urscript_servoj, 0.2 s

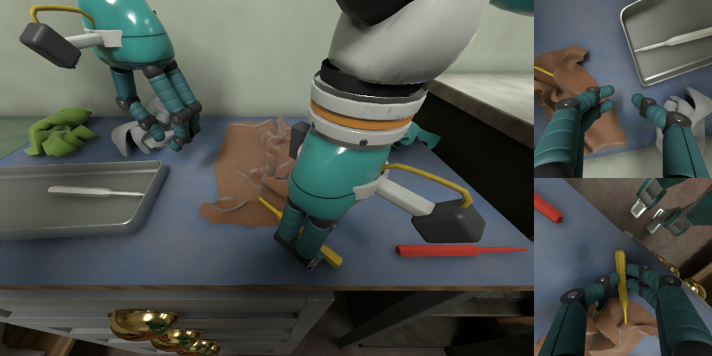R joints 71 39 -76 121 70 -88 -37, 307 -55 840, 0 0 -100, -68 73 0, 7, tips 0 -13 145, 12 10 146, -12 11 146. L joints 115 50 -119 106 106 -51 -44, 435 144 907, 2 -1 -100, 35 94 0, 24, tips 0 21 146, 12 -20 147, -12 -21 147. Torso joints 486. Base. Head 0 43. Camera 191 0 1047, 73 0 -68, 0 -100 0
servoj([1.2452, 0.6773, -1.3240, 2.1131, 1.2140, -1.5416, -0.6514]) # right
rq_move(241) # right
set_thumb([0.000, -0.013, 0.145]) # right
set_index([0.012, 0.010, 0.146]) # right
set_middle([-0.012, 0.011, 0.146]) # right
servoj([1.9997, 0.8807, -2.0792, 1.8500, 1.8576, -0.8974, -0.7744]) # left
rq_move(206) # left
set_thumb([0.000, 0.021, 0.146]) # left
set_index([0.012, -0.020, 0.147]) # left
set_middle([-0.012, -0.021, 0.147]) # left
set_torso([0.486])
set_base([0.000, 0.000, 0.0000])
set_head([0.0025, 0.7495])

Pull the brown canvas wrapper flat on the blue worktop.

servoj([1.2450, 0.6769, -1.3242, 2.1108, 1.2146, -1.5407, -0.6532]) # right
rq_move(255) # right
set_thumb([0.000, 0.015, 0.129]) # right
set_index([0.012, -0.012, 0.135]) # right
set_middle([-0.012, -0.013, 0.133]) # right
servoj([1.9987, 0.8048, -2.0649, 1.8067, 1.8761, -0.8963, -0.6127]) # left
set_index([0.012, -0.021, 0.147]) # left
